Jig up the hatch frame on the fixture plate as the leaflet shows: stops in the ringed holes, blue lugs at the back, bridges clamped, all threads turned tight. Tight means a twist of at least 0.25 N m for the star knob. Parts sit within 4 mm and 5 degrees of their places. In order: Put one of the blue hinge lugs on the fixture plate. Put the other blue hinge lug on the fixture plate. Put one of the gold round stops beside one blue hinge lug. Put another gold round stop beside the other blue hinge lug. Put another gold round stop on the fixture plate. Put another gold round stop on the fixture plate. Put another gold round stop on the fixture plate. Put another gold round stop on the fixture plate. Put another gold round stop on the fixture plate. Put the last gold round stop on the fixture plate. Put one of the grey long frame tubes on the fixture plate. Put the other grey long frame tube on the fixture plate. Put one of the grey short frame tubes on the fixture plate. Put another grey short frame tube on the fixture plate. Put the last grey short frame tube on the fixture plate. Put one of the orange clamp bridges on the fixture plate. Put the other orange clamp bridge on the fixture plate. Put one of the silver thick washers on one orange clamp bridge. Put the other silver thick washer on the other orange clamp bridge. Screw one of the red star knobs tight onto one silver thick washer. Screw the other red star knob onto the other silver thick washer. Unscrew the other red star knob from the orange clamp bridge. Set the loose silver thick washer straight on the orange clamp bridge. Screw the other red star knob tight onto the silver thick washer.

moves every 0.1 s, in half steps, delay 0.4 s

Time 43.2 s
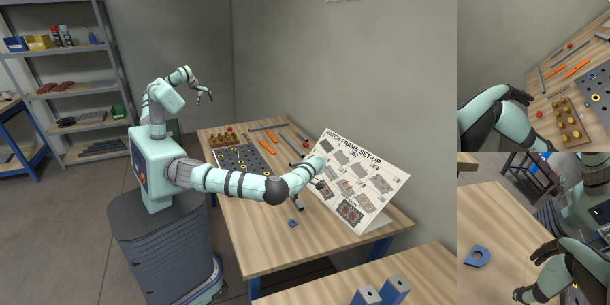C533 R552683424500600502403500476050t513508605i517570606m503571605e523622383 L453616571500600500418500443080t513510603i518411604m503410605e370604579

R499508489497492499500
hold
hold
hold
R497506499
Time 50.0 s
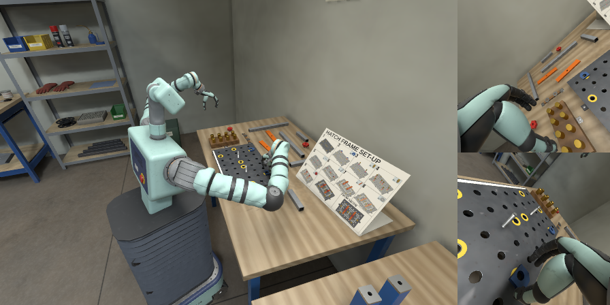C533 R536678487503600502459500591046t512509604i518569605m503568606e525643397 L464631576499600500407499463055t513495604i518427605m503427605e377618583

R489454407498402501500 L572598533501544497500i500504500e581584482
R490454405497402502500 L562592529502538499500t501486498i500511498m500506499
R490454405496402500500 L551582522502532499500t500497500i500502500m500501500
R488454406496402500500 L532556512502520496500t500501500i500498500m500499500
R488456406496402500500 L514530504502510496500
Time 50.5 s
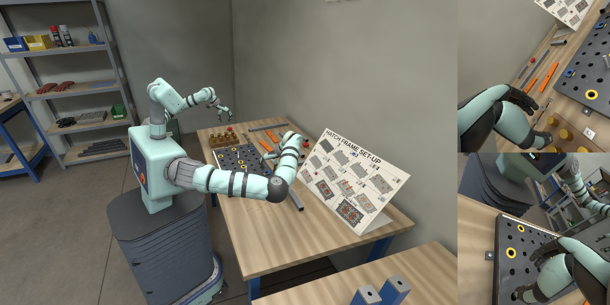C533 R534666465501600503405500532045t512510604i518569605m503568606e526626393 L484659586499600499400499505038t513486605i518436606m504436605e395641582

R486456407496404500500e468406477 L503510501
R487458408496406500500e457400474
R490466418497416499500e455420470 Lt500501500
R493478435497432499500
R495494459496458500500
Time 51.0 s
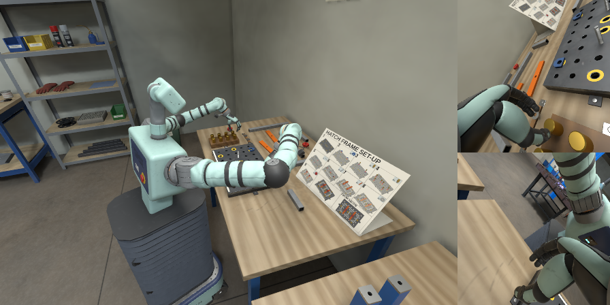C533 R532654439500600502418501443045t512510604i518568605m503568606e521603386 L494675591500600500404500526034t513483604i518437605m504436605e404649578

R498504480497480499500
hold
hold
hold
hold
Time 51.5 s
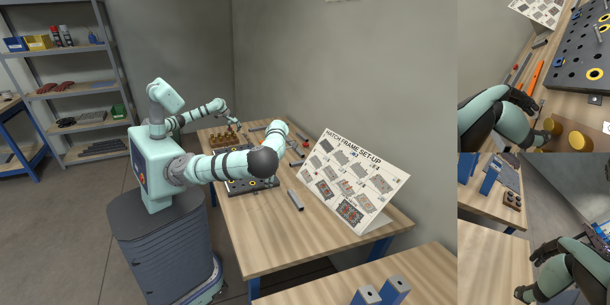C533 R530649422500600500464500407045t512510604i518568605m503568606e512592378 L494675591501600500403501526035t513485604i518437605m504436605e405649578

hold
hold
L497494499
hold
hold
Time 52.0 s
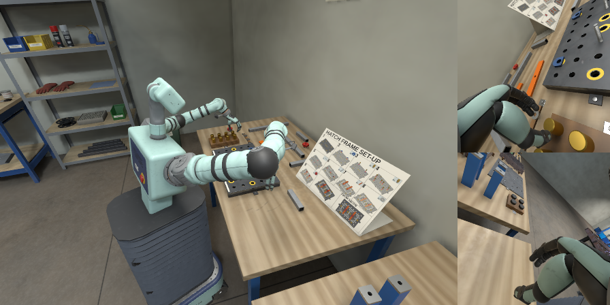C533 R530650422500600500466500406045t512510604i518568605m503568606e512592378 L494675591501600500403501526035t513485604i518437605m504436605e405649578

hold
L499506498
L501518497501500502500
L502532499
L502542499500498500500t500498500i500503500m500503500
L500536500t500495500i500505500m500505500
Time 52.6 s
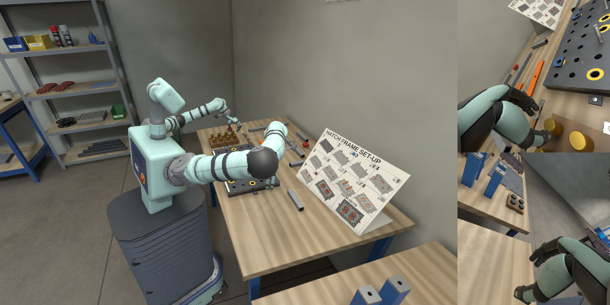C533 R530650422500600500466500406045t512510604i518568605m503568606e512592378 L494675591501600500403501526035t513485604i518437605m504436605e404649578

L497524499
Lt500496500i500505500m500505500
L499500498t500496500i500505500m500505500
Li500505500m500505500
Lt500496500i500505500m500505500
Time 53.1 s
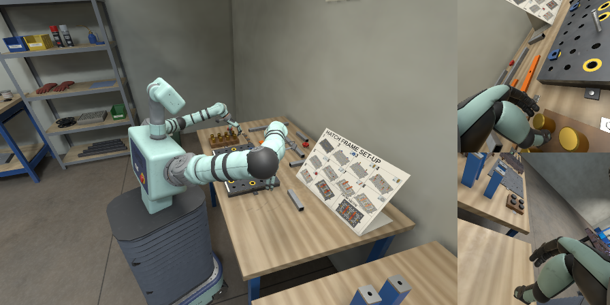C533 R530650422500600500466500406045t512510604i518568605m503568606e512592378 L495685591500600500403500525029t513482604i518440605m504439605e405653577

L497496499t500501500i500505500m500505500
Li500500499m500505500
Lt500497499i500503499m500501499
Lt500490498i500504499
Lt501488498i500506499m500500499
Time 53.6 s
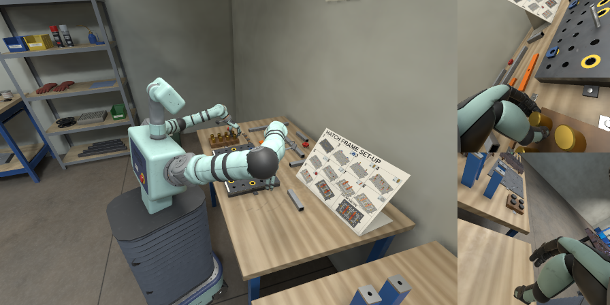C533 R530650422500600500466500406045t512510604i518568605m503568606e512592378 L495686591500600500403500525020t513479605i518446606m504446605e405654577

Lt501490498m500502499
L499494498i499506498m500503499
L499484498i499507498
L499468498t501491498
L497446499
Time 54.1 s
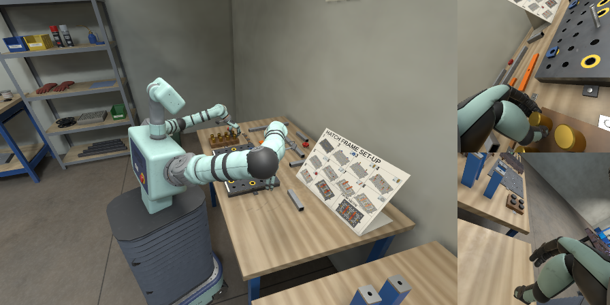C533 R530650422500600500466500406045t512510604i518568605m503568606e512592378 L495686591500600500403500525018t513477604i518447606m503447605e405654577

R496498498 L498428497t501490498m500503499
L504424486t501489497i500508498
L514438472t501488497i500509497m500504499
L529464449
L542490428i499509497
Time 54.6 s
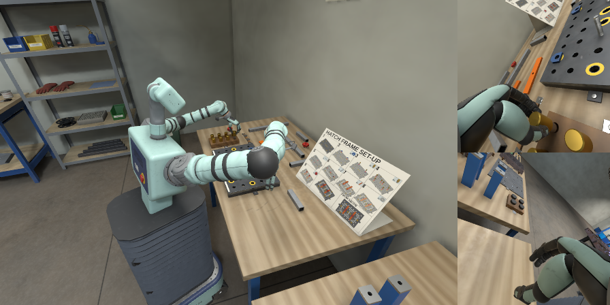C533 R530650422500600500466500406045t512510604i518568605m503568606e512592378 L495676591500600500403500525018t513477604i518447606m503447605e405648578

L551504416
L553510410500502500500
L553512406
L552512409
L544516420499500498500
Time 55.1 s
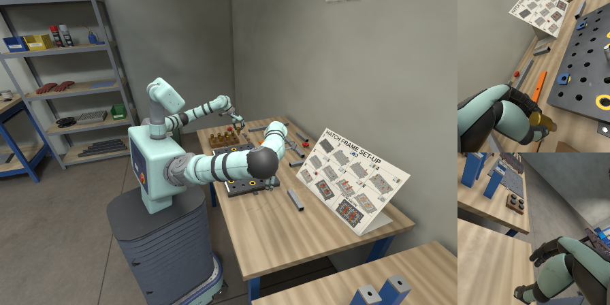C533 R530650422500600500466500406045t512510604i518568605m503568606e512592378 L505668576499600500403499525017t513477604i518447605m503448605e413645576

R497496499 L537518435
L521518460
L508512482
L500504496
hold
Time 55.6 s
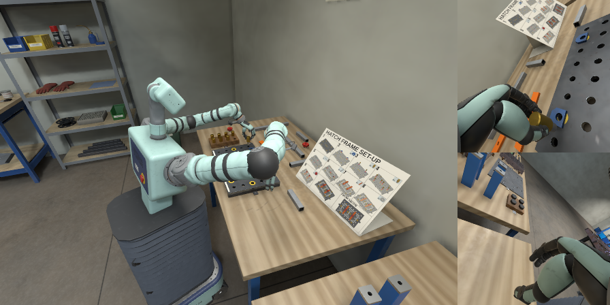C533 R530650422500600500466500406045t512510604i518568605m503568606e512592378 L519674552499600500403499526017t513477604i518447605m503448605e426648569

L496496500
hold
hold
L499502503
L498508505499500498500
L498512504
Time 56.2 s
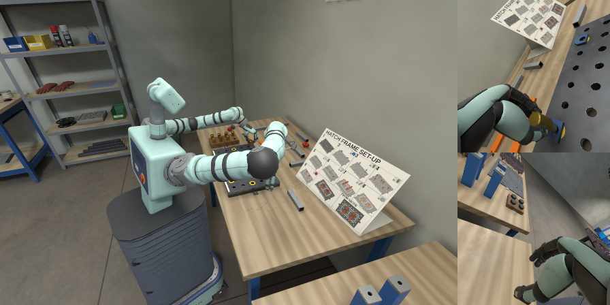C533 R530650422500600500466500406045t512510604i518568605m503568606e512592378 L520676551500600500403500526017t513477604i518447605m503448605e427649567

L497512502
L496506498
L496500493
L497502495
L497508499
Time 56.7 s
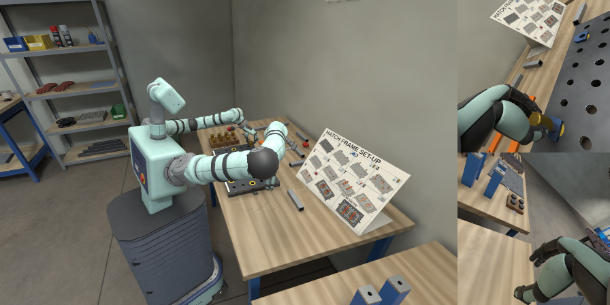C533 R530650422500600500466500406045t512510604i518568605m503568606e512592378 L520679552500600500403500526017t513477604i518447605m503448605e427651567

L497514499
L496518500
L496510500
hold
hold
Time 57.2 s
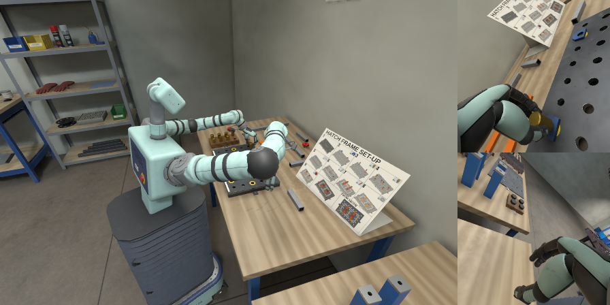C533 R530650422500600500466500406045t512510604i518568605m503568606e512592378 L520683551500600500403500526017t513477604i518447605m503448605e426653566

L497498499t500494499i500504499m500502499
Lt501500500i500501500m500501500
Lt500501500i500499500m500499500
L497496499t500502500i500498500m500498500
L497486499t500502500i500498500m500497500
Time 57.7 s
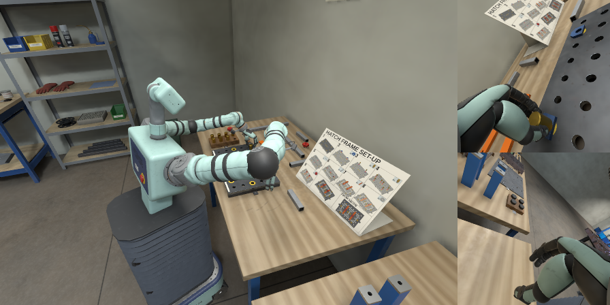C533 R530650422500600500466500406045t512510604i518568605m503568606e512592378 L520684551500600500403501526017t513477604i518447605m503448605e426654566

L496470500t500499500i500501500m500501500
L495450503t500504500i500494500m500494500
L491436508500498500500t500506500i500491500m500491500
L473438522500490500500t500505500
L455448542500482500500m501495500
L438468560500476500500
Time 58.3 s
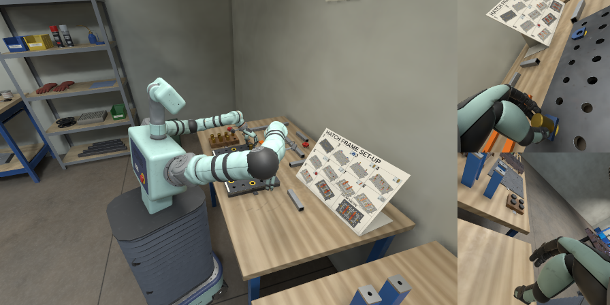C533 R530650422500600500466500406045t512510604i518568605m503568606e512592378 L520680551500600500403500526022t512480605i518445606m503446605e427651567

L425486575500472500500e428500536
L417494581500470500500e420502534
L416498579499470503500e417496528
L420502578499470503500
L423510576501470502500
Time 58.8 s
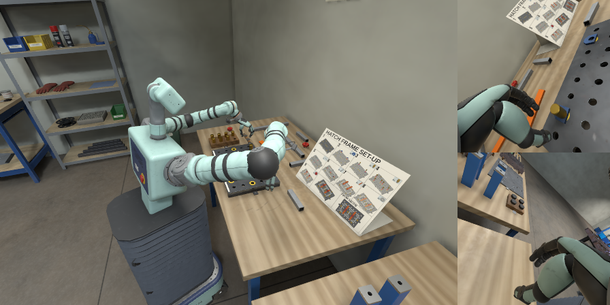C533 R530650422500600500466500406045t512510604i518568605m503568606e512592378 L509667562501600500401501511036t512485605i518436606m504436605e414646576

L436524561501474502500
L452534545498478501500
L472530527500486500500
L485522511
L494510501
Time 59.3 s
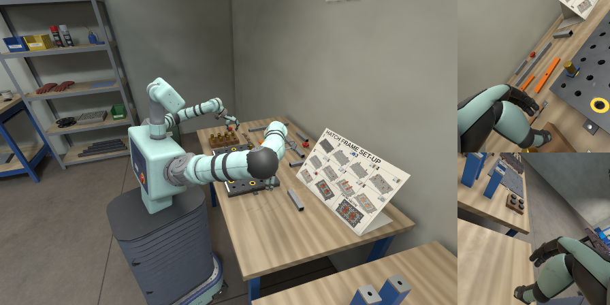C533 R530650422500600500466500406045t512510604i518568605m503568606e512592378 L487669583500600501402500482036t512485605i518436606m504436605e392644582

hold
hold
L501506497
L502518496
L501530497499498503500
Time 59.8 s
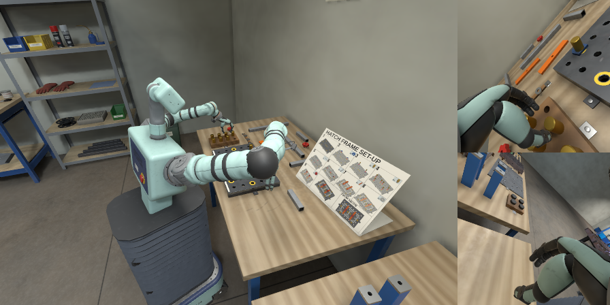C533 R530650422500600500466500406045t512510604i518568605m503568606e512592378 L482676588500600500403500474036t512485605i518436606m504436605e387646582

L501538497t500495500i500504500m500503500
L501532497500500500500t500493500i500506500m500505500
L499520498i500506500m500505500
L497510499t500494500i500507500m500505500
Lt500495500i500507500m500505500
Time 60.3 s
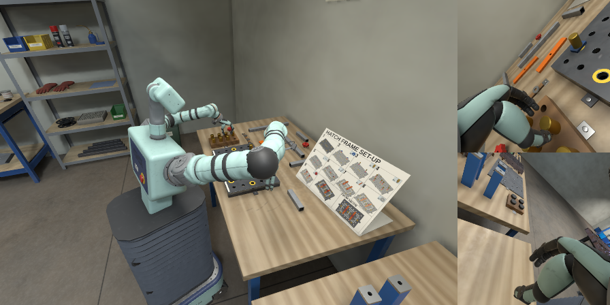C533 R530650422500600500466500406045t512510604i518568605m503568606e512592378 L483681588499600500404499474036t512485605i518436606m504436605e388650581

Lt500501500i500507500m500505500
L500496500i499502500m500505500
Li499501499m500506499
Lm500506500
Lt501495499i500505499m500501500
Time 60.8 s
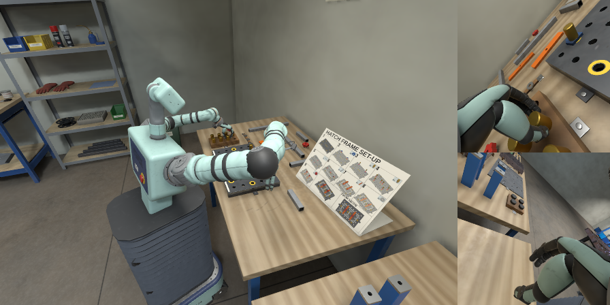C533 R530650422500600500466500406045t512510604i518568605m503568606e512592378 L483686588499600500403499474020t513477605i518445606m504444605e387651580

Lt501490498i500508499m500501499
L497496499t501485497i500510498m500502498
L497486499t501487497i500508498
L499472498t500490498i499507498
L499454498
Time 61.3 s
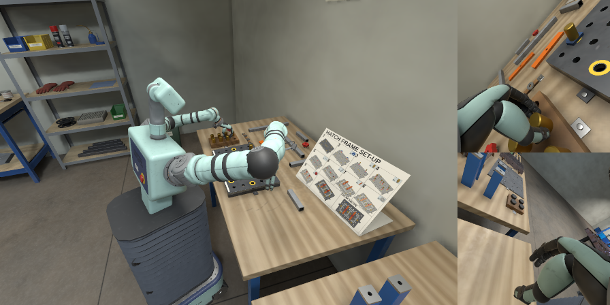C533 R530650422500600500466500406045t512510604i518568605m503568606e512592378 L483686588499600500403499474019t513480605i518447605m504448606e388651580

L497444499
L498450497t501490497i500508497
L499464498t502488497
L497480499t502487497i500509497m500504499
Li499509497
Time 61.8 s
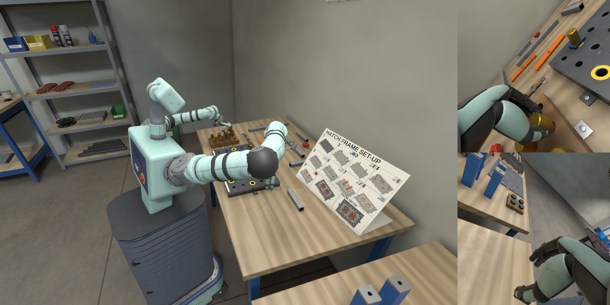C533 R530650422500600500466500406045t512510604i518568605m503568606e512592378 L483679588499600500404499474018t512478605i518448606m503448605e388647581

hold
L499496498m500504498
hold
hold
B498497496
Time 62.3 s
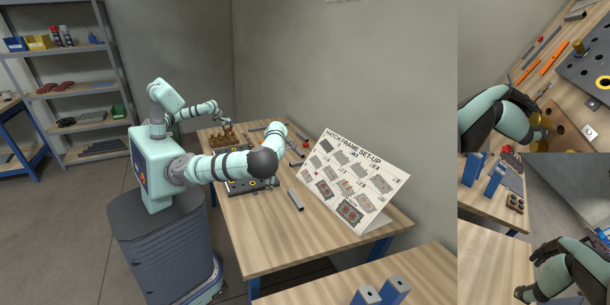C533 R530650422500600500466500406045t512510604i518568605m503568606e512592378 L483673588499600500403499474017t512478605i518448606m503448606e388645582

B493488483
B487477467
B480467453
B475460442
B473456436
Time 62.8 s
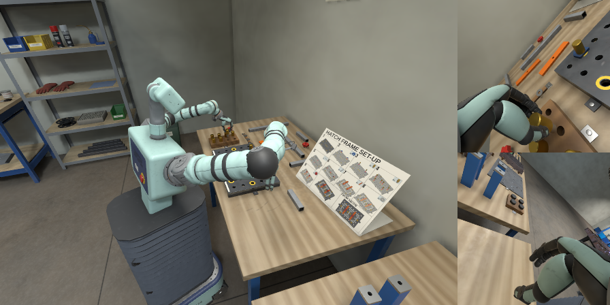C533 R530650420500600499465500406045t512510604i518568605m503568606e511592373 L485674586499600499403499475017t512478605i518448606m503448605e392645580

B473456436
B475460441
B480467451
B486477466
B493488483
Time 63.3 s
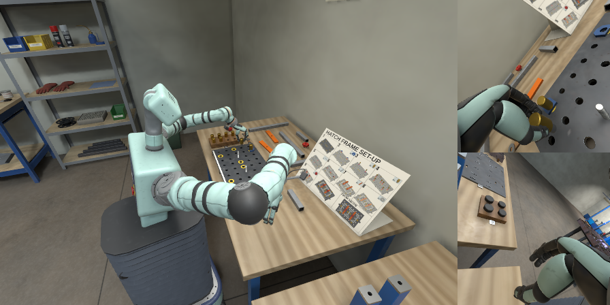C533 R522650369500600500446500416045t512510604i518568605m503568606e492592325 L511673541499600500400499495017t512478605i518448606m503448605e420644554

R499494510498500501500
hold
hold
hold
R495498491
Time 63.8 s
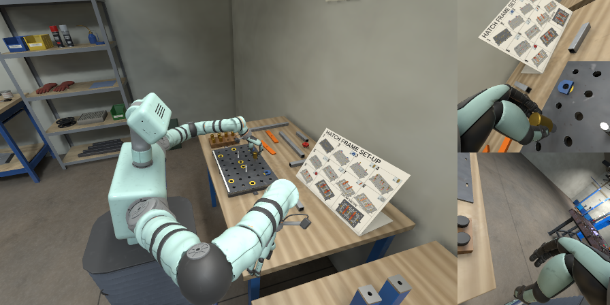C533 R510650338500600500436500423045t512510604i518568605m503568606e480592305 L523673510499600501400499508017t513478605i518448606m503448605e433645538

hold
hold
hold
L507496487500494500500
L516494468500486500500
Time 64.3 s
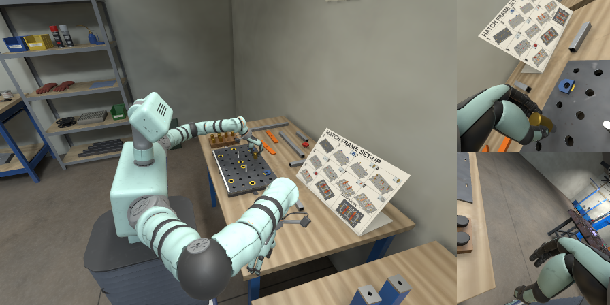C533 R511650339500600500436500423045t512510604i518568605m503568606e479592304 L523673511499600500400499508017t513478605i518448606m503448605e432645538

L530496444500474500500
L543496425499464498500t501487496i499510496m501503499
L545500426501464497500
L538506437502470499500
L521508460502482499500
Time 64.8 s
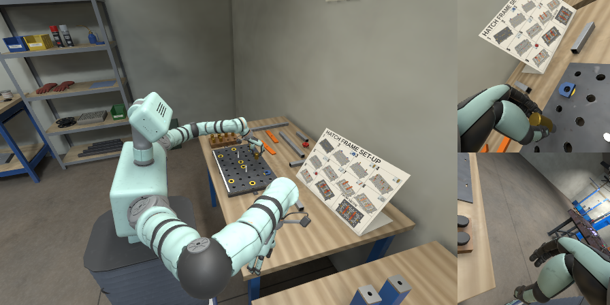C533 R511650340500600500436500423045t512510604i518568605m503568606e479592304 L526673507499600500400499500017t513478605i518448606m503448605e439645535

L506508483499492498500
L499504494499496498500
hold
hold
hold
